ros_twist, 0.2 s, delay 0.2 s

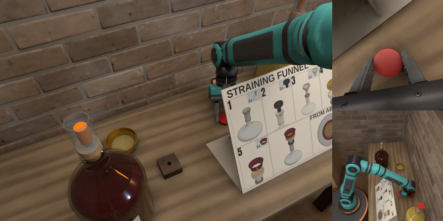R 617 -154 17, -32 20 -93, 52 86 0, 48. Camera 236 294 619, 63 -34 -70, -54 -84 -7

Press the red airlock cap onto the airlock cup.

twist: {linear: {x: -0.005, y: 0.064, z: 0.138}, angular: {x: 0.00, y: 0.00, z: 0.00}}
gripper: {position: 0.042}
